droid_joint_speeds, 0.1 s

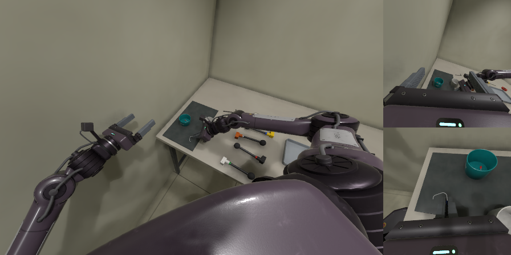R joints 41 67 -72 99 -28 -2 -122, 508 -221 23, 43 49 -76, 75 -66 0, 4. L joints 4 40 -19 126 -27 -6 -120, 494 22 292, 59 -80 -7, -77 -59 25, 110. Torso joints 762. Camera 121 -30 662, 56 -24 -79, -39 -92 0

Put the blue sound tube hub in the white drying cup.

[0.25, 0.19, 0.17, 0.22, -0.45, -0.11, 0.28, 0.95, 0.01, -0.01, -0.01, -0.01, 0.00, 0.00, 0.00, 0.00, 0.000]
